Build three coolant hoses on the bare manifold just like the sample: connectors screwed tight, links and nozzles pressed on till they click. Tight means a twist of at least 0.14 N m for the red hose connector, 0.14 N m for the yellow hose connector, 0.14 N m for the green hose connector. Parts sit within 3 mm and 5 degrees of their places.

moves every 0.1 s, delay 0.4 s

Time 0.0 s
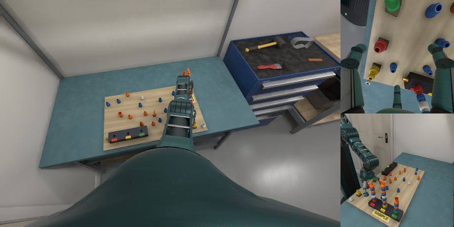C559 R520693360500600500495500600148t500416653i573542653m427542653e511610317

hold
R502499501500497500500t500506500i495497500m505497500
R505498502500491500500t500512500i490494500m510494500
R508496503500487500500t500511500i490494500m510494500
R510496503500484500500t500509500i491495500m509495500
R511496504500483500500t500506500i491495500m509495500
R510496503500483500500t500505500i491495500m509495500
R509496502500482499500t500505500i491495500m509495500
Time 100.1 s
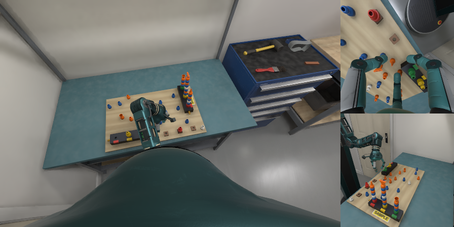C559 R491685344499600499419499441051t500466653i529517652m471517652e496643272

R532510501501493500500
R520508501500495499500
R510507501
R503507501
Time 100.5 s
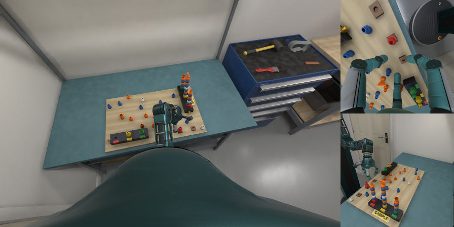C559 R511691345499600499431499427051t500466653i529517652m471517652e502645267

R500505500
hold
hold
R500500500
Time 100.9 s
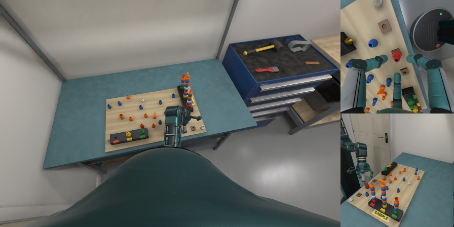C559 R518695346500600499436499423051t500466653i529517652m471517652e503645267

hold
hold
hold
R500501500
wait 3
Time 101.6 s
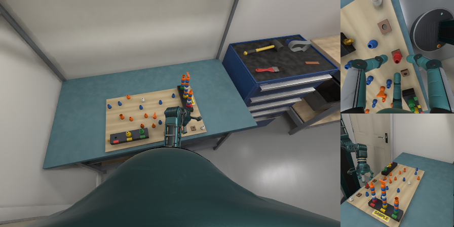C559 R518696345500600500436500423051t500466653i529517652m471517652e503645267

R500520500t500506500i496497500m505497500
R500538500t500512500i491495500m510494500
R500535499t500513500i490494500m510494500
R500518500t500513500i490494500m511494500
R500506500t500506500i494497500m505497500
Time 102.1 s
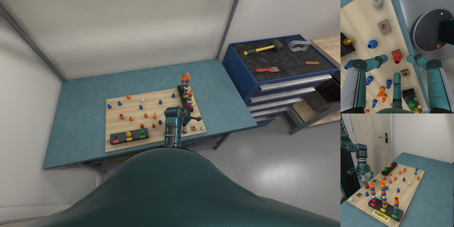C559 R518696346500600500436500424051t500466653i529517652m471517652e503645267

Rt500501500i496497500m502499500
Rt500507497i493496497m508495496
Rt500517491i482489489m520489488
Rt500525486i473484481m529483480
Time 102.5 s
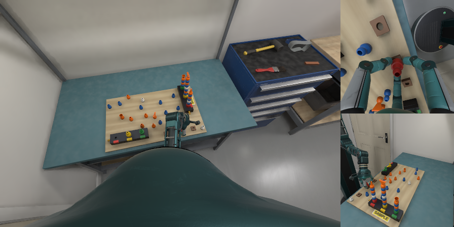C559 R518708346500600499436500423025t500481653i519511653m481511653e503645267

R500501500t500523487i474485482m527484481
Rt500523487i473484482m529483481
R500499500t500524486i472484480m530483479
R500492500t500525485i471483479m531482478
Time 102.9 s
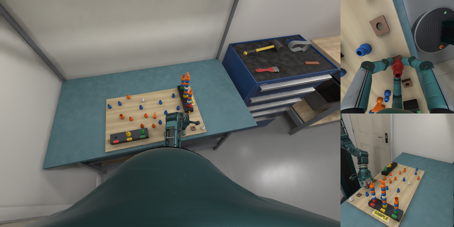C559 R518708346500600500436500423022t500482652i517510652m483510652e503645267

R497485500500499500500
R486483502500494500500
R471483505500488500500
R452481509500481501500
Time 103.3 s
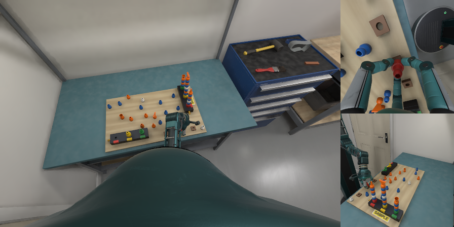C559 R518708346500600500436500424021t500483652i517510652m483510652e503645267

R437478510500476501500
R429478509500474500500
R427480507500473500500t500525485i470483478m532481477
R427482504500473501500
